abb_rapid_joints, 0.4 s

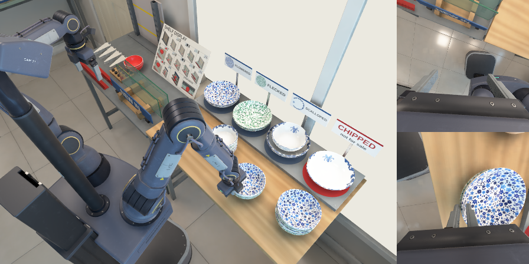R joints -2 21 -45 127 16 15 -130, 323 -396 76, 18 -5 -98, 95 -25 18, 13. L joints -5 -7 -3 96 -20 92 2, 330 308 383, 0 0 -100, 0 -100 0, 110. Torso joints 532. Base. Camera -150 -604 1084, 50 38 -78, 56 -83 -5
T_ROB_R: MoveAbsJ [-2.1,21.4,-45.4,127.3,15.9,15.1,-129.8], vmax, fine, tool0;
T_ROB_R: g_MoveTo 13.3;
T_ROB_L: MoveAbsJ [-5.3,-7.4,-2.6,96.4,-20.3,91.8,2.3], vmax, fine, tool0;
T_ROB_L: g_MoveTo 110.0;
Set_torso [532.2];
Set_base [0.0,0.0,0.0];

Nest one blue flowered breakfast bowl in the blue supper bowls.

T_ROB_R: MoveAbsJ [-1.1,21.0,-44.6,127.4,16.1,15.0,-130.5], vmax, fine, tool0;
T_ROB_R: g_MoveTo 0.3;
Set_base [0.0,0.1,0.0];
